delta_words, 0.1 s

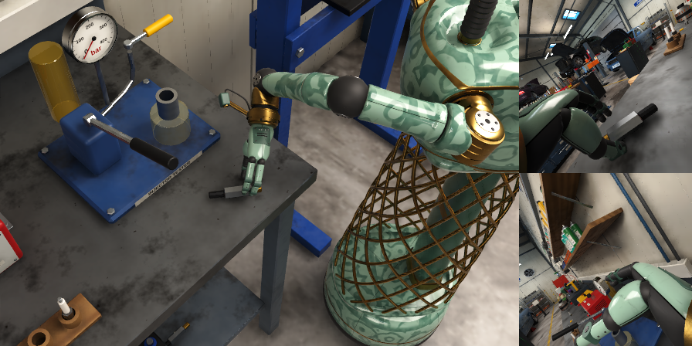R 21 644 973, -25 8 -96, -97 -9 25, 81, tips 13 -10 103, 18 89 104, 3 90 105. L -2 981 673, -23 89 -40, -15 38 91, 42, tips 13 -12 105, 20 -66 105, 5 -66 105. Camera 1011, 2 82 58, 100 -2 0

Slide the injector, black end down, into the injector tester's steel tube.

R right 1 away 1 tipaway 0 L left 2 down 13 near 3 close 9t499497500i500504500m500504500
